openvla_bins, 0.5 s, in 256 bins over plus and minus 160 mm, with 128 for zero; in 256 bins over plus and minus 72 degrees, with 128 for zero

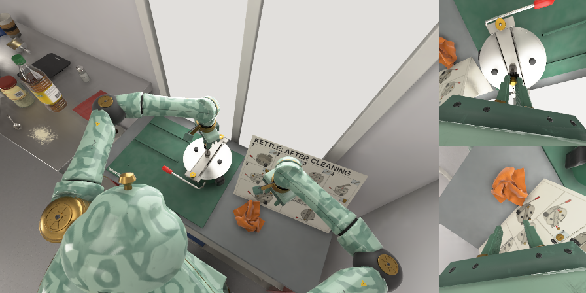R 194 184 831, -2 52 85, -52 -73 44, 44. L -49 -11 909, -2 53 85, -51 -74 44, 13. Base. Camera 966, 2 -53 -85

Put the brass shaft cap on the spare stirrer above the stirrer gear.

128 128 128 128 128 128 103 128 125 123 128 128 128 0 128 128 128
